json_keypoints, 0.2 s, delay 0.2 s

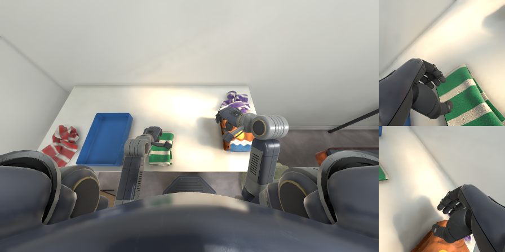R 368 -148 243, 8 4 -100, 90 42 9, 30, tips 15 24 124, 21 69 126, 4 69 126, -13 70 121, -27 72 109. L 353 164 105, 1 0 -100, -100 5 -1, 40, tips 15 -19 124, 21 -74 125, 4 -74 125, -12 -75 122, -28 -77 109. Base. Head 0 62. Camera 96 0 746, 47 0 -88, 0 -100 0
{"right": {"points": [358.0, -152.5, 363.0, 345.1, -158.2, 241.2, 390.5, -137.2, 245.8], "thumb": [14.8, 24.2, 124.2], "index": [20.8, 69.4, 125.6], "middle": [4.1, 69.4, 125.6], "ring": [-12.9, 70.0, 121.4], "little": [-27.1, 72.2, 109.1]}, "left": {"points": [351.8, 164.5, 225.2, 323.2, 166.0, 104.9, 383.2, 162.8, 105.6], "thumb": [15.0, -19.1, 124.1], "index": [20.8, -74.3, 125.4], "middle": [4.3, -74.1, 124.9], "ring": [-12.4, -75.2, 121.7], "little": [-27.7, -77.0, 109.0]}, "base": [0.0, 0.0, 0.000], "head": [-0.001, 1.081]}

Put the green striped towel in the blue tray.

{"right": {"points": [358.7, -152.3, 362.7, 345.7, -158.0, 240.9, 391.2, -136.9, 245.4], "thumb": [14.8, 24.3, 124.2], "index": [20.8, 69.5, 124.9], "middle": [4.1, 69.9, 125.3], "ring": [-12.9, 70.1, 121.4], "little": [-27.1, 72.3, 109.0]}, "left": {"points": [442.0, 161.6, 216.8, 383.8, 165.6, 107.7, 442.2, 162.0, 93.1], "thumb": [14.8, -18.4, 124.1], "index": [20.9, -74.7, 124.7], "ring": [-12.5, -75.1, 121.7], "little": [-27.7, -77.7, 109.3]}, "base": [0.1, 0.0, 0.000]}
